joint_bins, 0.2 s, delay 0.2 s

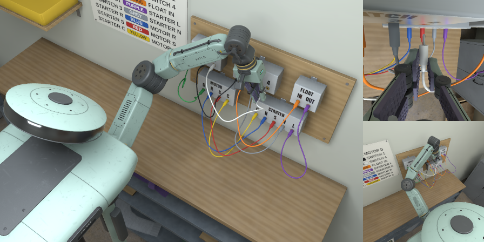R joints -12 116 58 75 -106 -103 -77, 680 -320 404, 18 -34 -92, 1 -94 34, 10. Torso joints 621. Base. Camera -238 -639 1410, 52 37 -77, 56 -83 -1

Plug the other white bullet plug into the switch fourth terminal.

130 128 129 123 128 127 131 0 128 128 128 128
